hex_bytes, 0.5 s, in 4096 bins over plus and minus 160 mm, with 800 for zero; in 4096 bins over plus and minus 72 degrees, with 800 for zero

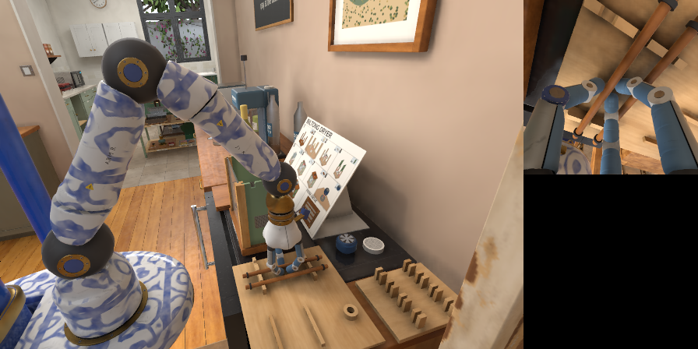R 23 510 507, 1 100 0, 26 0 -97, 13, tips 0 -17 147, 13 7 147, -9 6 147. Base. Camera 539, -3 44 90, 100 6 0

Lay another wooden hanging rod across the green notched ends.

800800800800800800FFF80084A7E47A77C97E08247E67DA800800800
